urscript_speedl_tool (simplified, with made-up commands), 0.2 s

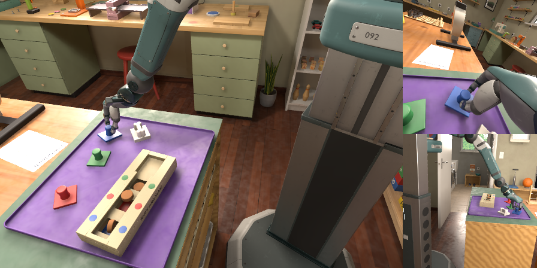R -321 529 673, -26 94 -23, -67 0 74, 9, tips 15 29 124, 15 62 126, 6 44 69. Base. Camera 568, -2 64 76, 100 2 0

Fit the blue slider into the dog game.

speedl(in_tool([0.041, -0.039, -0.112, -0.01, 0.02, -0.08]), a=5)
rq_move(255)
set_thumb([0.000, 0.000, 0.000])
set_index([0.000, 0.000, 0.000])
set_middle([0.000, 0.000, 0.000])
set_base([0.000, 0.000, 0.00])
